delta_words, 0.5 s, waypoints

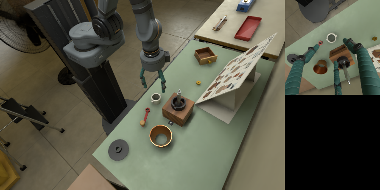R -17 590 500, 2 100 0, 41 -1 91, 96. Base. Camera 759, -12 80 59, 99 15 0

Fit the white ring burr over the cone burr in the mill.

R left 11 down 93 away 11 ccw 7 tipleft 1
